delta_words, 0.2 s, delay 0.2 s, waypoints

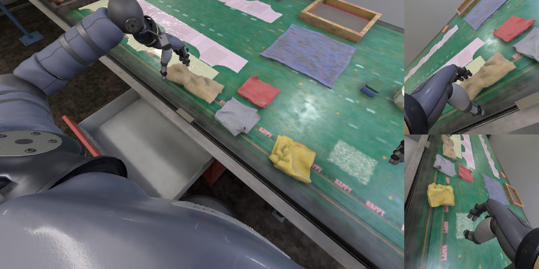R 442 345 99, 0 100 0, -30 0 95, 31, tips 15 24 124, 24 69 126, 6 70 125, -10 40 66, -21 39 59. L -92 396 466, -3 100 -3, -67 -4 -74, 90, tips 15 6 124, 21 -99 125, 4 -99 125, -12 -100 122, -28 -100 105. Base. Head 22 62. Camera 1347, 0 88 47, 100 0 0

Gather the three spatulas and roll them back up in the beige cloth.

R right 1 near 1 tipaway 0 open 1t500500500i500500499m499501500r500500500l500500500 L right 41 up 1 away 43 tipnear 2 tipleft 2 close 1t500499500i500500500m500500500r500500500l500500500 B500500500 E504500
